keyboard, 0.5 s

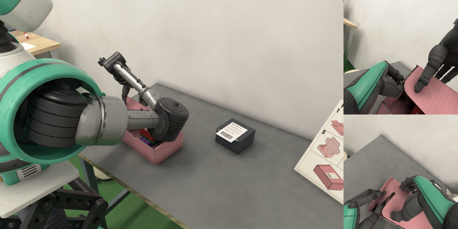R -155 564 896, -10 99 -12, 68 15 71, 70, tips 16 2 124, 21 87 125, 4 87 125, -12 87 122, -27 85 110. L -194 607 915, 86 35 37, 32 20 -93, 1, tips 17 -35 125, 22 -53 126, 5 -50 124, -13 -47 121, -28 -49 109. Base. Camera 1510, 0 56 83, 100 0 0

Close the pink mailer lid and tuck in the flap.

R> i1 x17 index 0 -1 1 middle 0 -1 0 ring 0 -3 0 little 0 -3 0 L> x1 thumb -1 8 2 index 0 -7 3
